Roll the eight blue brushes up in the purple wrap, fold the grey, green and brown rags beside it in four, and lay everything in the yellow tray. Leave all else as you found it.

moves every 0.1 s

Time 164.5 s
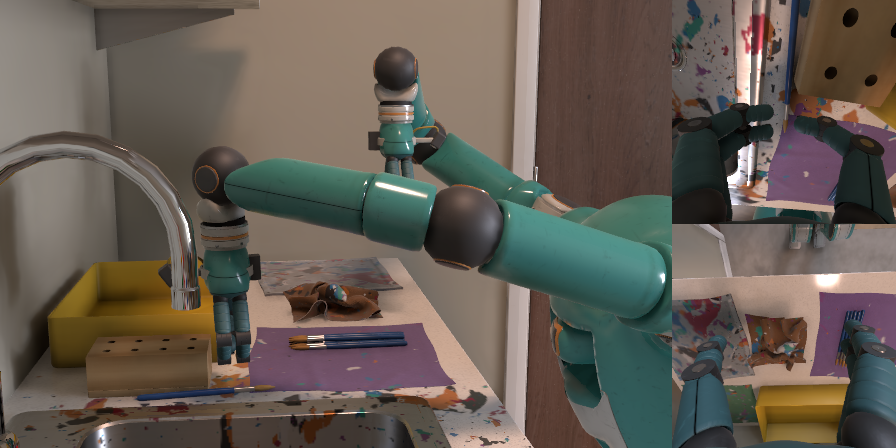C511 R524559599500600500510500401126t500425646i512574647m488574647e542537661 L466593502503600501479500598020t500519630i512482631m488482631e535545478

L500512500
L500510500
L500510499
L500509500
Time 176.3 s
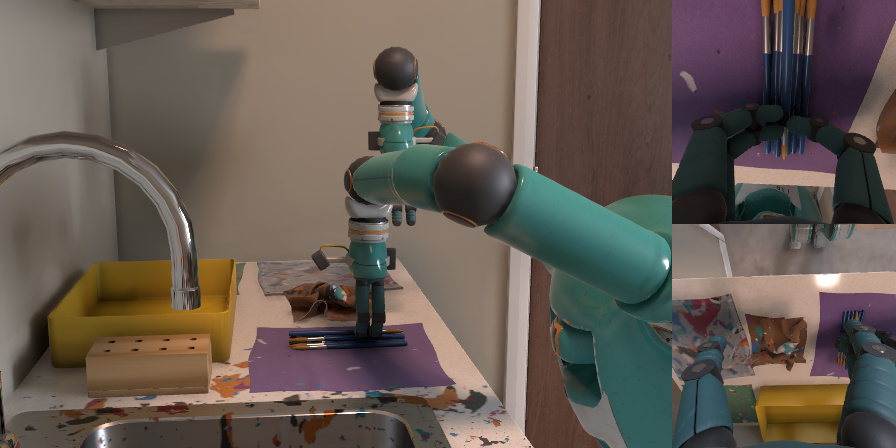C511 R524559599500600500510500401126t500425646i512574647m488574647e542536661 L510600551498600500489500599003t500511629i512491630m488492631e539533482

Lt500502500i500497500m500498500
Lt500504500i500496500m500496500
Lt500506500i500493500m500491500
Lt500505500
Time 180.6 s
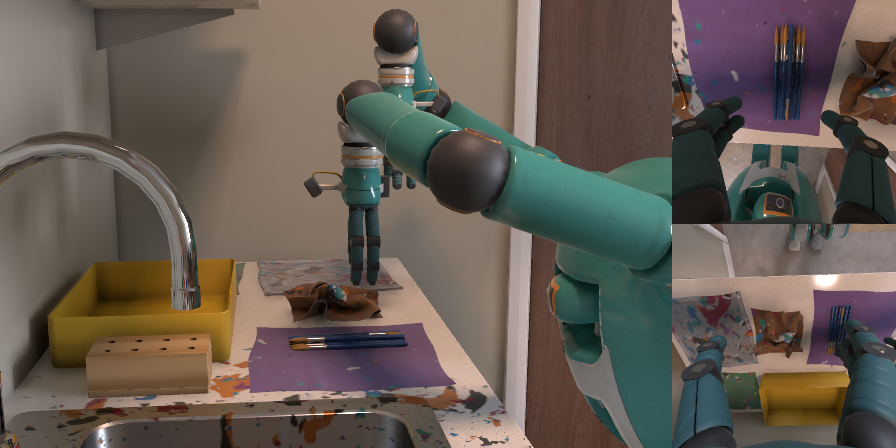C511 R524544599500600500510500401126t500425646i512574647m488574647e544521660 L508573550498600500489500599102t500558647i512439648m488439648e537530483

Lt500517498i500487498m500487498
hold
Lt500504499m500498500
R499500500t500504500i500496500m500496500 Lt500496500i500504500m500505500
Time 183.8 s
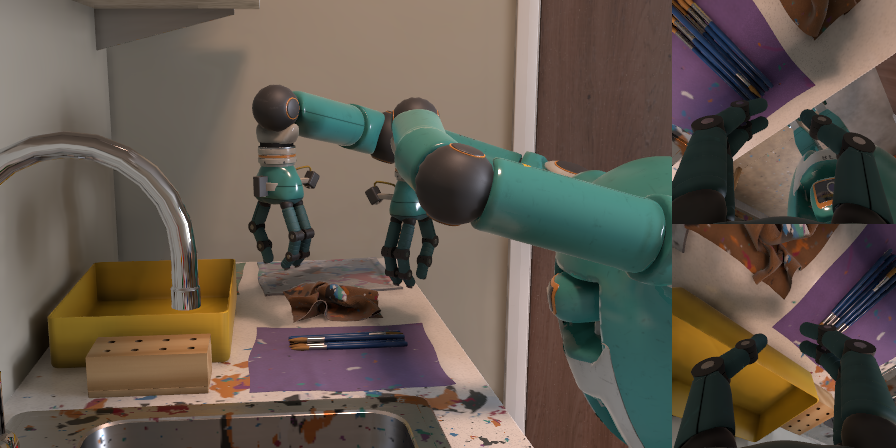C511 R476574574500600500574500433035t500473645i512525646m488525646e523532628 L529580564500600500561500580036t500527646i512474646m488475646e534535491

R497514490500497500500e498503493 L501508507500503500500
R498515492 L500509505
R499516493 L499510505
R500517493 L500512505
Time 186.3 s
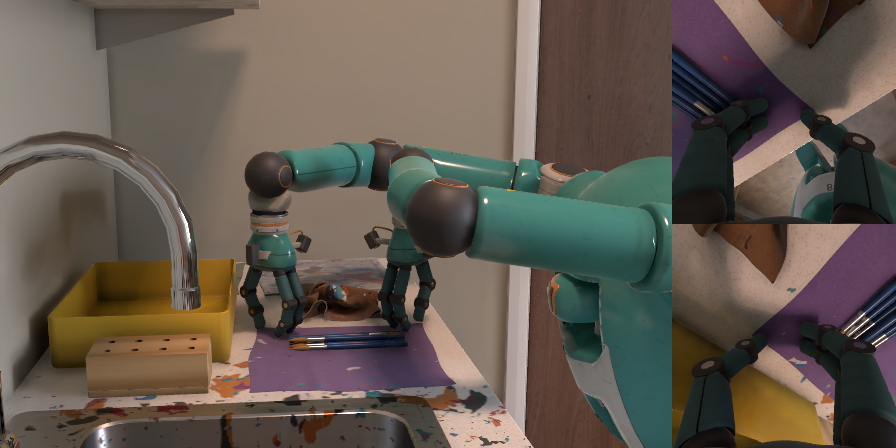C511 R473598567500600500576500434035t500473645i512525646m488525646e520544624 L528599569500600500563500578036t500527646i512474646m488475646e532545495

R500501500 L500501500
R500503500 L500503500
R500504500 L500504500
R500504500 L500503500
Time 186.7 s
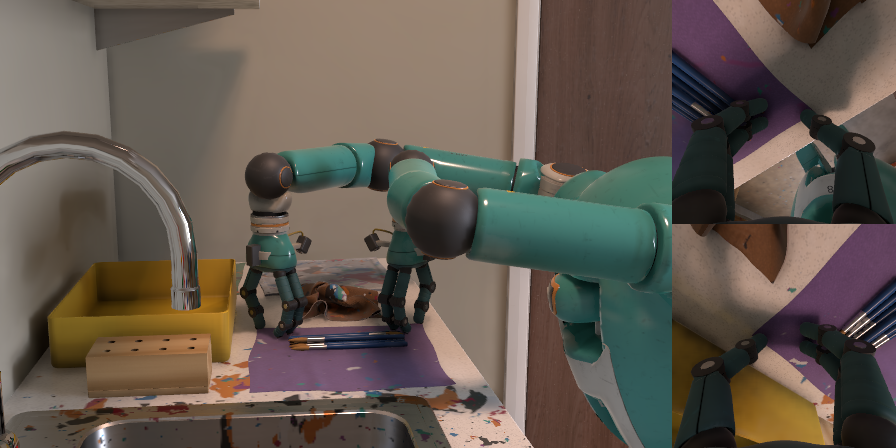C511 R473599567500600500576500434035t500473645i512525646m488525646e520544624 L529600569500600500563500578036t500527646i512474646m488475646e532546495

Rt500500501i500501501m500501501 L500503500
L500504500
hold
Lt500501500
Ri500502500m500502500 L500503500
R500504500
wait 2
Rt500503499i500499500m500499500 L499503499t500498500i500501500m500501500
R501503499t500509498i500494499m500494499 Lt500493498i500505499m500505499
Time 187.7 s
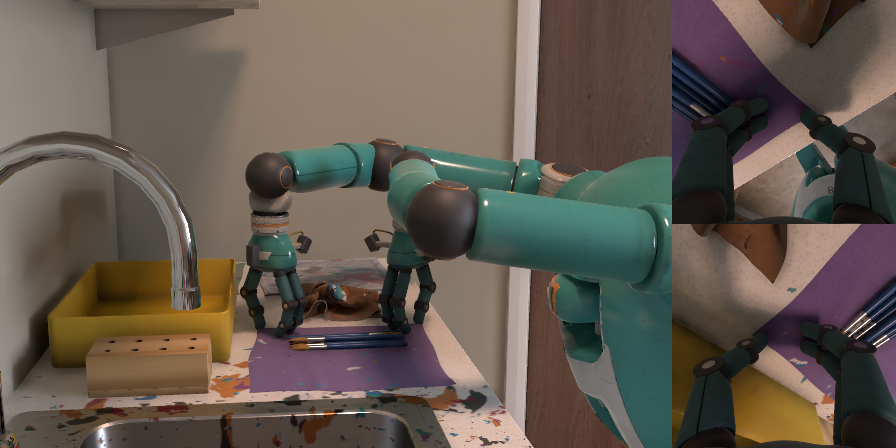C511 R473598567499600500575501434034t500474645i512525646m488525646e520544624 L529600569500600500563500578034t500526645i512475646m488475646e532546495

Rt500514496i500490498m500490498 L498503498t500487497i500509498m500509498
R501503499t500514495i500489497m500489497 Lt500486496i500511498m500511498
R501503499t500511497i500490498m500490498 L499502499t500489497i500510498m500510498
R501502499i500493499m500492499 L499502499t500493498i500508498m500509498
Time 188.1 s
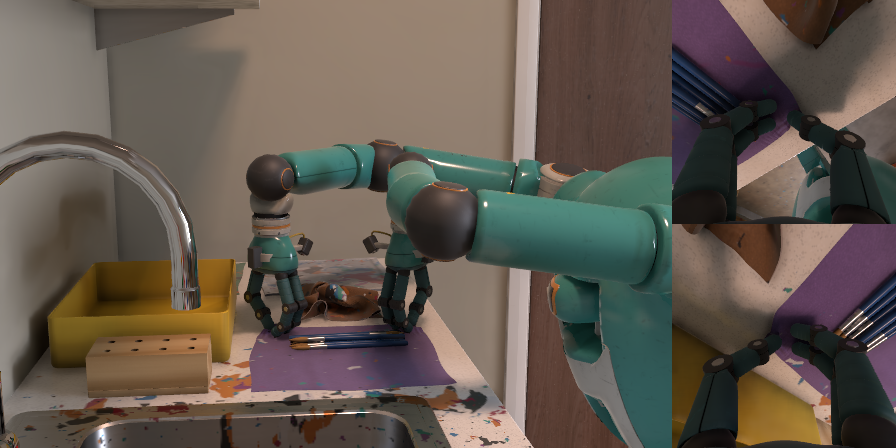C511 R474599566500600500576500435007t500490641i512514644m488515644e520544624 L528600569500600500563500578009t500511641i512485644m488485644e532546495

R501502499t500504499i500494499m500493499 L499502498t500495499i500507499m500507499
R501502499t500502501i500497500m500496500 L499502498t500498501i500503500m500504500
R501503499i500498500m500497500 L499502498i500502500m500503500
R501503499t500499502i500500501m500499501 L499503499t500501502i500500501m500502501
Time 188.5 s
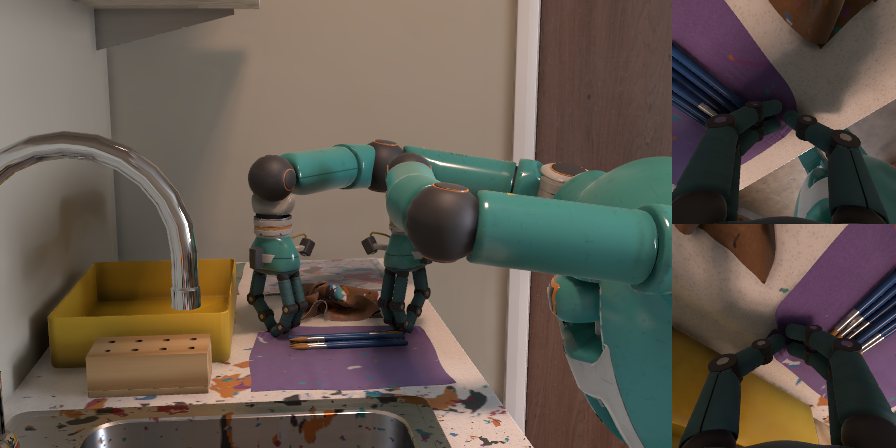C511 R475599565500600500576500435000t500493641i512510643m488510643e520544624 L527601568500600500563500578002t500508642i512490643m488489643e532546494

R501503499500500500500t500501501i500499501m500498501 L499503499t500500501i500501501m500502501
R501503499t500500501i500500501m500499501 L498504498m500501501
R501504499t500503499i500497500m500497500 L498504498t500496499i500504500m500504500
R502504499t500502500 L498503498
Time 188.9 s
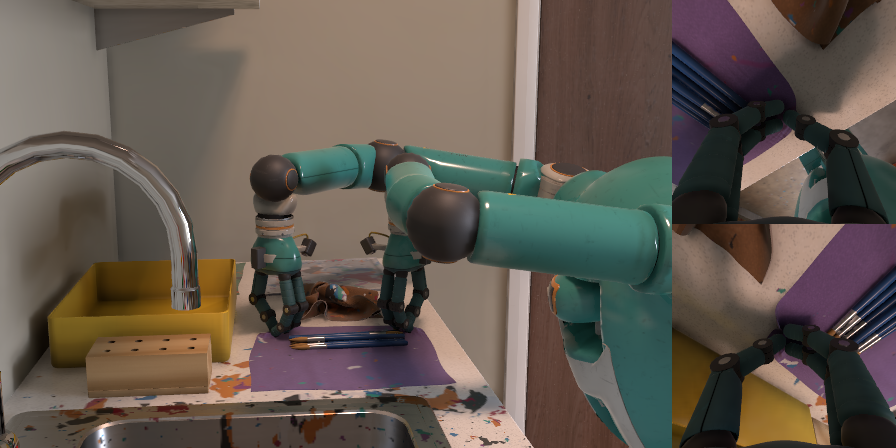C511 R475599565500600500576500435000t500494641i512507643m488507643e520544624 L527601567500600500563500578000t500506642i512493644m488492644e532546493

R502503498t500506498i500496499m500495499 L498503498t500494498i500505499m500505499
R501503499i500497499 L499503498t500495498m500504499
R501503499t500506498i500496499m500495499 L499503498t500494498i500504499m500505499
R502503498i500496499 L499503498i500504499
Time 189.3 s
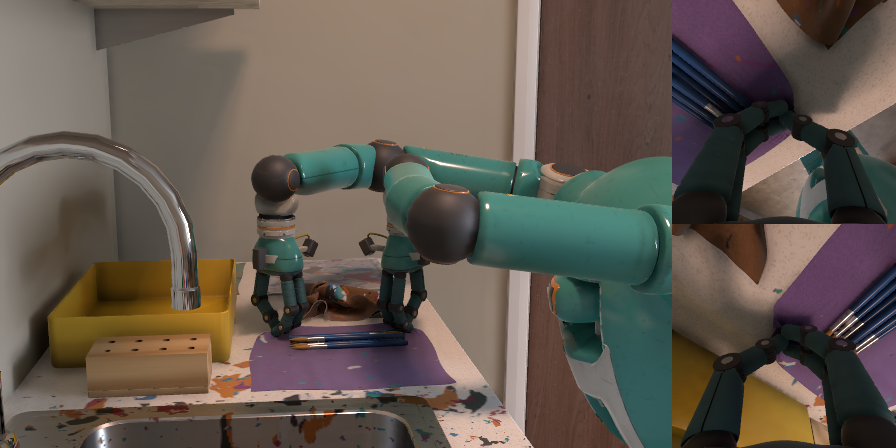C511 R476599564500600500576500435000t500496641i512505643m488505643e520544624 L526601567500600500563500578000t500503641i512496643m488496643e532547492

Rt500506498i500496499 L499503498t500495498m500504499
Ri500496499m500495499 Lt500495498i500504499m500504499
Ri500496499 L499504499t500495498
Rt500506497i500496499 Lm500504499
Ri500496499m500495498 L500503499t500495498i500503499
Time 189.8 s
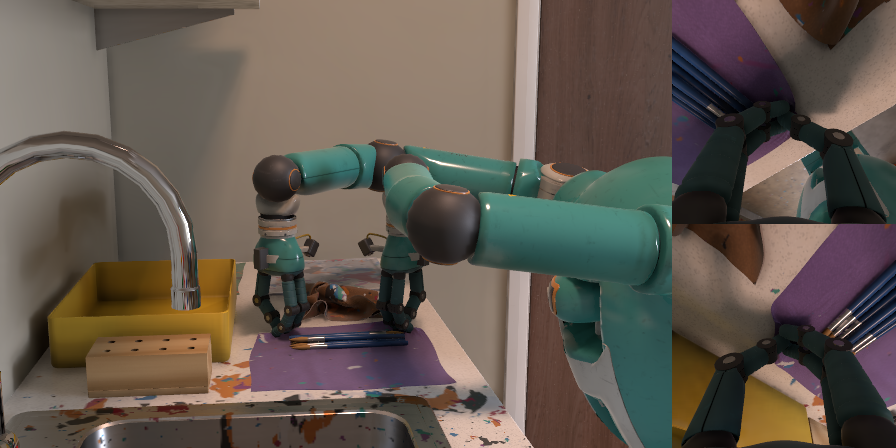C511 R476599564500600500576500434000t500497642i512503643m488504644e520544624 L526601566500600500563500578000t500502641i512498643m488497643e532547492

Rt500507497m500495498 Li500503499
Lm500504499
Lt500495498
Ri500496498m500494498 Li500504499
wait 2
R500501499 L500501499t500494498m500505499
R500498498 L500498498
R500494496i500495498 L500494497t500494497i500505498
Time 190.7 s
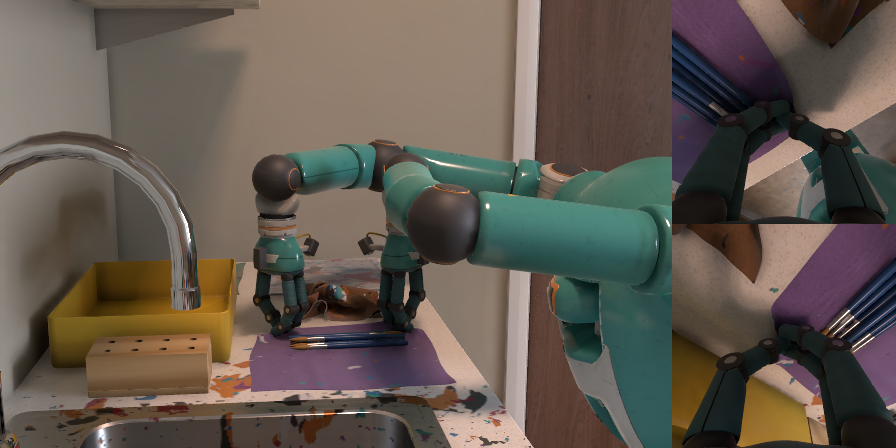C511 R476599563500600500576500435000t500499641i512503644m488503644e520544624 L526600566500600500563500578000t500501642i512497644m488498644e532546492

R500490495t500506497 L500491497t500494497m500506498
R501489496m500495498 L500489497i500506498
R501489496 L500489498t500494497
R500491496 L501491498m500506497
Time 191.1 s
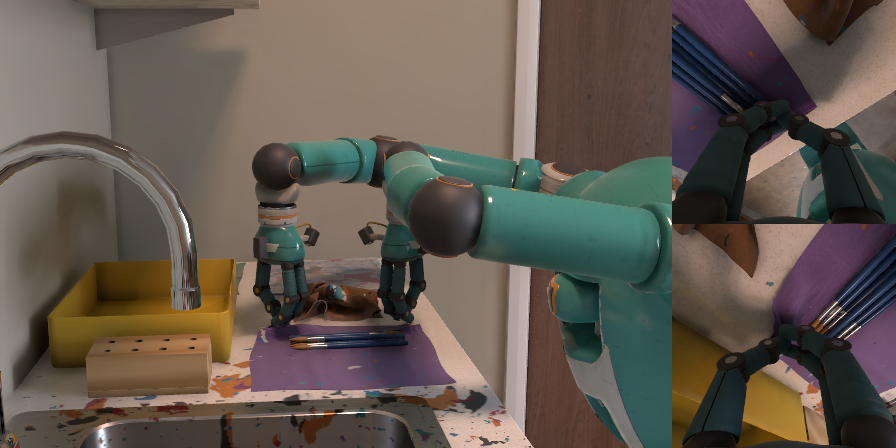C511 R476594562500600500576500434000t500499641i512503644m488503644e520542622 L526595565500600500563500578000t500501642i512498644m488498644e532544491

R500495497 L500495498t500493497i500506497
R500498499t500506497i500494498 L500498499m500507497
Li500507497
Ri500495498
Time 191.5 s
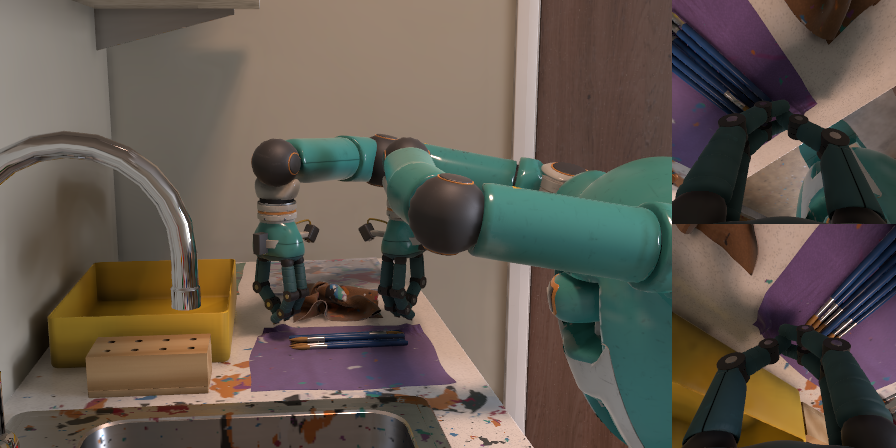C511 R476593561500600500576500435000t500499641i512503644m488503644e520542621 L526594564500600500563500578000t500500642i512498645m488498645e532543490

R500501500500502500500t500498500i500502500m500502500 L500500500500498500500t500502499i500499499m500499499
R499501500500505500500t500480504i500518503m500518503 L501501500500495500500t500520503i500481502m500481502
R499501500500507500500t500468504i500528502m500525503 L501501501500493500500t500529504i500470503m500470503
R499500500500508500500i500525502m500526502 L502500501500492500500t500531503m500474502
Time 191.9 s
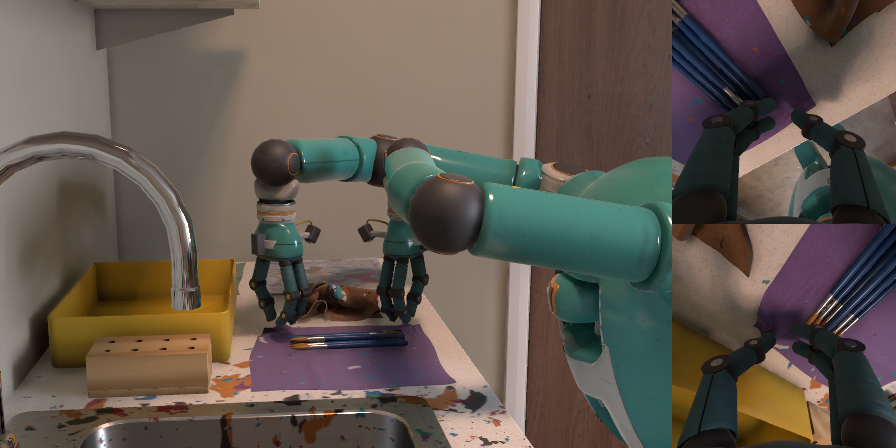C511 R476593561500600500570500429028t500476645i512522647m488521647e520542621 L526594564500600500556500583027t500522645i512477647m488478647e532543490

R498500501500510500500t500482501i500518500m500518500 L502500501500491500500t500520501i500482500m500481500
R498500501500511500500 L502500501500490500500
R498500500500511500500t500496500m500505500 L503500501500489500500m500496500
R498500500500512500500 L503500501500489500500t500501500m500499500
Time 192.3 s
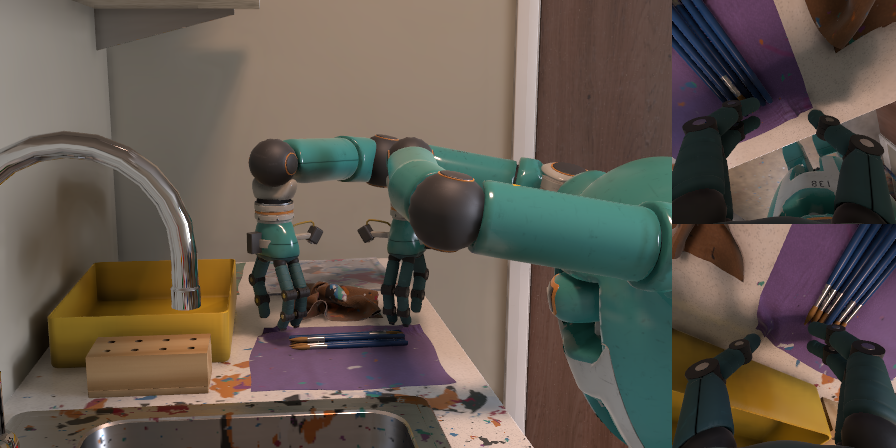C511 R475593561500600500557500418053t500464646i512534647m488534647e520542620 L528594565500600500543500591054t500536646i512465647m488465647e533542491

R498500501500513500500 L503500501500488500500
R498500501500513500500 L503500501500488500500
R498501501500513500500 L503501501500488500500
R497501500500513500500 L502501501500487500500
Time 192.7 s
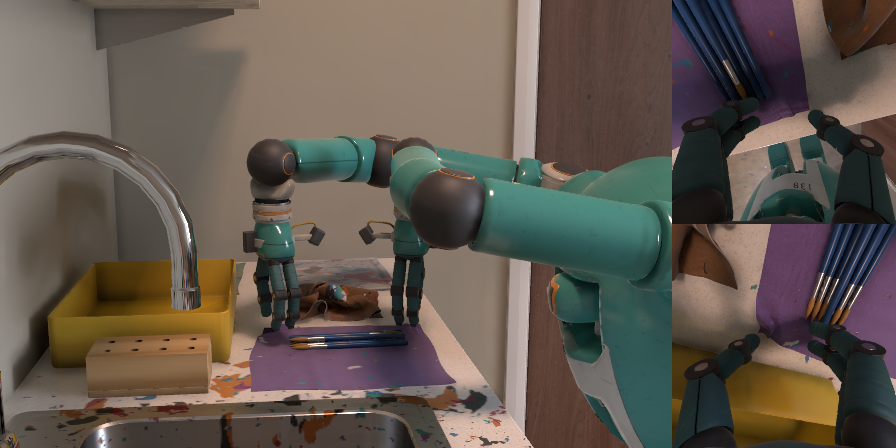C511 R474593562500600500540500408053t500464646i512535647m488535647e520542620 L529595565500600500525500597054t500536646i512465647m488465647e533542491

R497500500500513500500 L502500501500487500500
R498500501500512500500e501496500 L503500502500488500500
R498500501500511500500 L503500502500489500500
R498499501500511500500 L503500501500490500500
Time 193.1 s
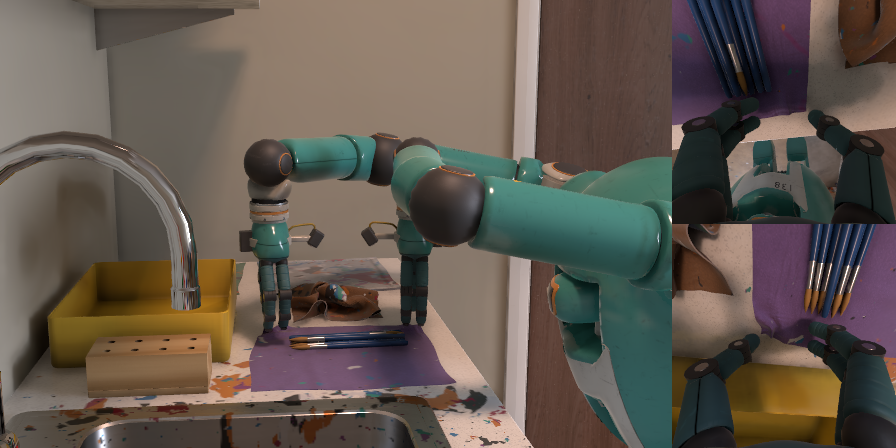C511 R473593562500600500522500403054t500464646i512535647m488535647e520541620 L530594566499600500507500600054t500536646i512465647m488465647e533541492

R498500500500510500500 L502500501500491499500
R499500500500509500500 L502500501500491499500
R499500500500508500500 L502500501500493500500
R499500500500506500500 L502500501500494500500
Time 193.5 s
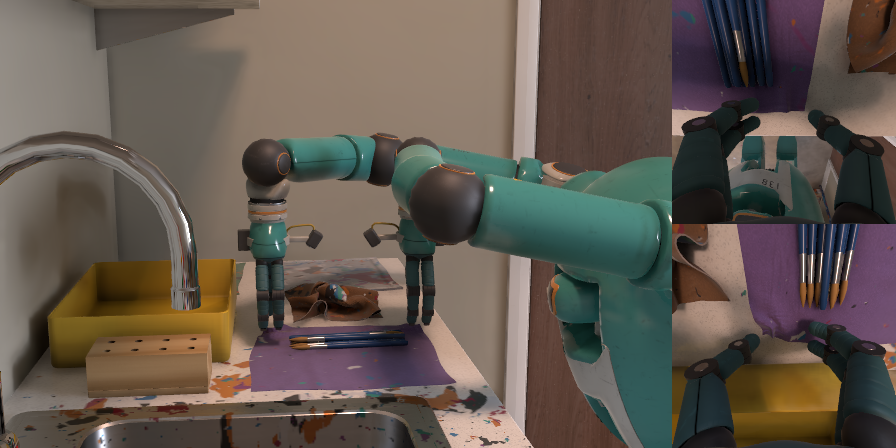C511 R473593562500600500509500400054t500464646i512535647m488535647e520541619 L531594566500600500495500600054t500536646i512465647m488465647e533540492

R499500500500503500500
hold
hold
R501503499 L500503499
R502506497 L500505498
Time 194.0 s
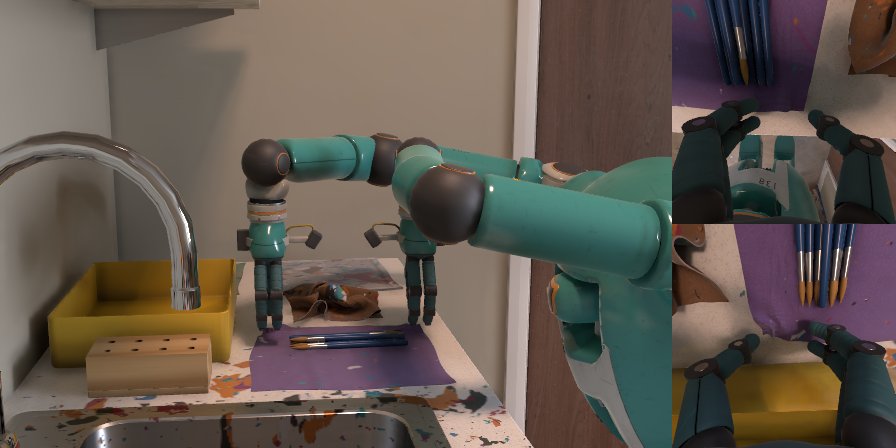C511 R473593562500600500508500400054t500464646i512535647m488535647e520541619 L531595566500600500493500600054t500536646i512465647m488465647e533541492

R502508496 L499507498
R502508495 L499508498
R502507496 L500508498
R501506497 L500506498
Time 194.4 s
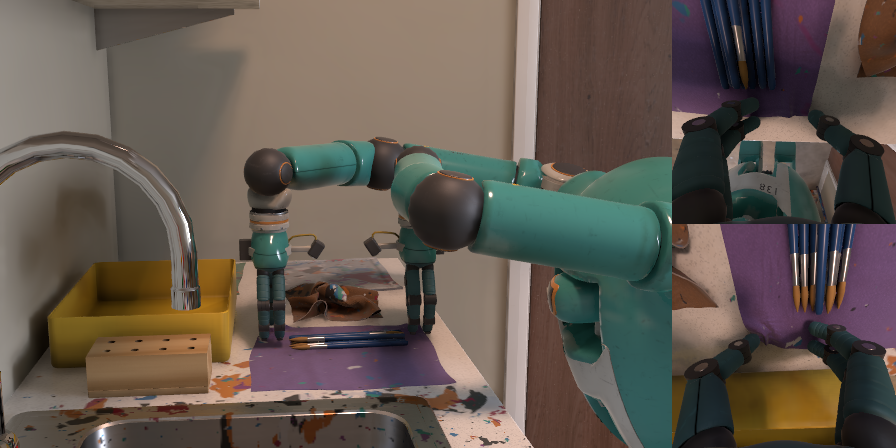C511 R473597560500600500508500400054t500464646i512535647m488535647e519543618 L531598565500600500493500600054t500536646i512465647m488465647e532543491

R501504498
L500501500
hold
hold
L500501500
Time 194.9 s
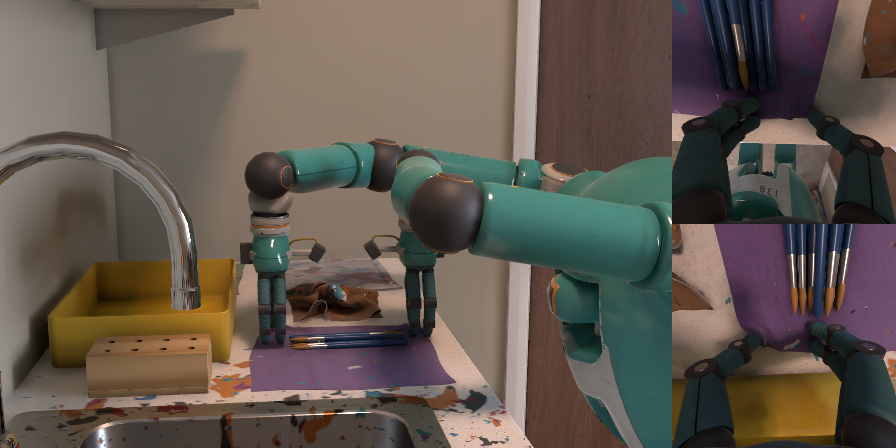C511 R474598559500600500508500400054t500464646i512535647m488535647e519543618 L531599565500600500493500600054t500536646i512465647m488465647e532543491

R500502500 L500502500
R500503500 L500503500
R500504500 L500504500
R500504500 L500504500
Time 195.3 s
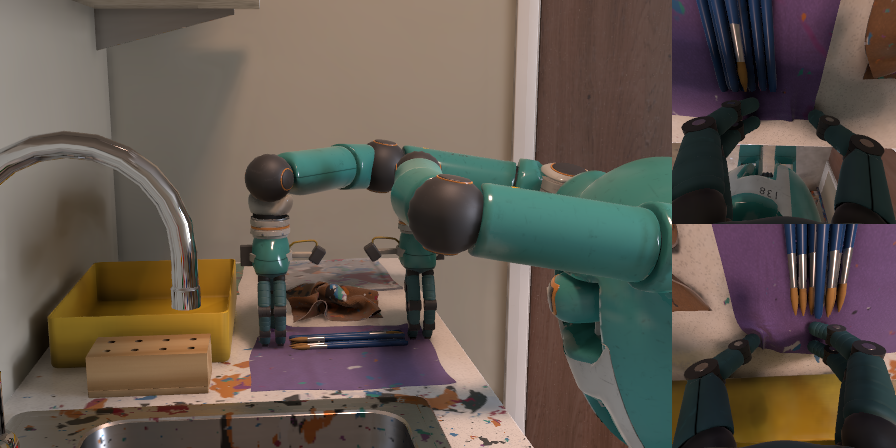C511 R474598559500600500508500400054t500464646i512535647m488534647e519544618 L531600565500600499493501600054t500536646i512465646m488465646e532543491

R500504500 L500505500
R499505500 L500504500
L500504500501500500500
Rm500501500
hold
Lm500499501
Li500500501
Ri500501501m500502501
R500504500t500503500i500498500m500498500 Lt500497499i500502500m500502500
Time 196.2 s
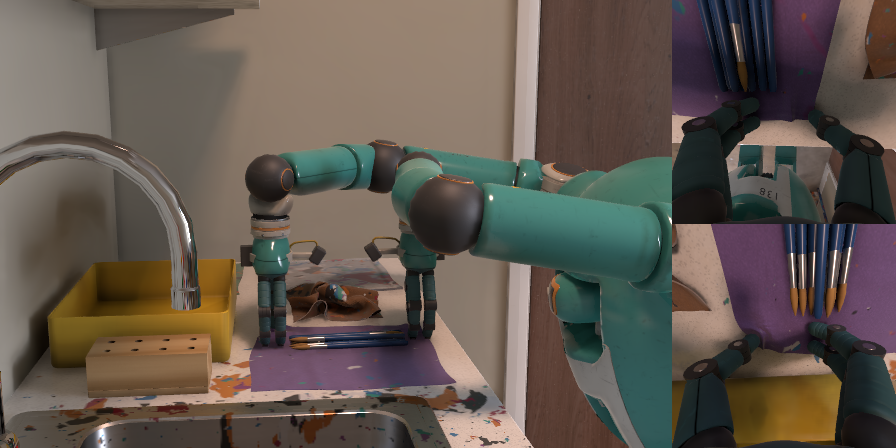C511 R474598559500600500508500400054t500464645i512535646m488534646e519544618 L531600565500600499493501600054t500536646i512465646m488465646e532543491

Rt500509498i500494499m500494499 L500504499t500491498i500506499m500506499
R499504499t500515497i500489498m500489498 L500503499t500497500i500503500m500503500
Rt500516497i500488498m500488498 L500503499t500498500i500503500m500503500
R500503499t500513498i500489499m500489499 Lt500493499i500507500m500507500
